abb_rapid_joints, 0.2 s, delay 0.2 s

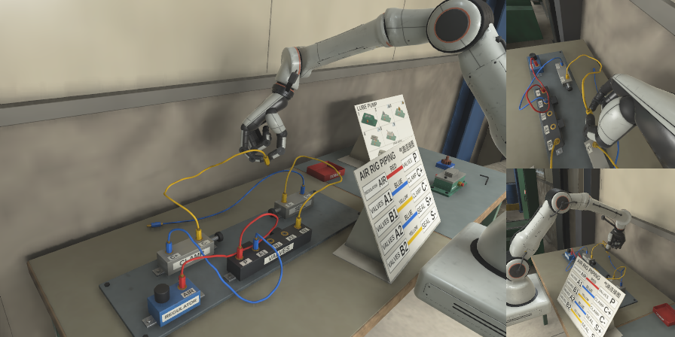R joints -4 34 79 8 74 -64, 658 157 220, -41 3 -91, 69 66 -29, 0, tips 23 53 154, 26 82 156, 7 57 91, -14 58 81, -31 58 73. Torso joints 578. Base. Camera 2 839 627, 66 -63 -42, -67 -74 5
MoveAbsJ [-4.0,34.4,78.9,7.7,73.5,-64.0], vmax, fine, tool0;
g_MoveTo 0.0;
Set_thumb [23.3,52.9,154.4];
Set_index [25.8,82.5,156.1];
Set_middle [7.3,56.9,90.7];
Set_ring [-14.3,58.2,80.5];
Set_little [-30.8,58.5,73.2];
Set_torso [578.5];
Set_base [0.0,0.0,0.0];

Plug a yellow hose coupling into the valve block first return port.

MoveAbsJ [-1.6,40.4,78.1,18.3,85.4,-81.7], vmax, fine, tool0;
g_MoveTo 0.1;
Set_thumb [27.5,74.0,142.1];
Set_index [29.5,62.4,144.1];
Set_middle [7.3,56.8,90.7];
Set_ring [-14.6,58.5,80.2];
Set_little [-30.2,58.4,73.1];
Set_base [0.0,-0.1,0.0];
